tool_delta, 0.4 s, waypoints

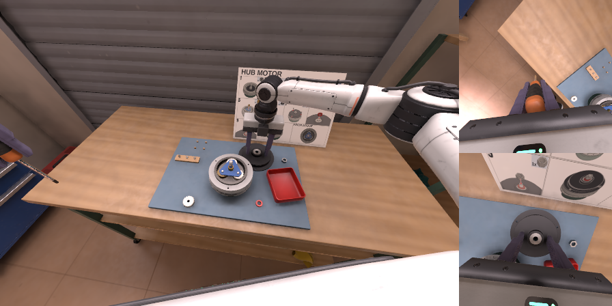R 111 463 411, 0 100 0, 99 0 -13, 61. L -445 238 201, 0 100 0, 67 0 74, 29. Base. Head -8 49. Camera 509, 0 75 66, 100 0 0

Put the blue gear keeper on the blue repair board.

R499500472500500496516 L500500500500500500471 B500500500
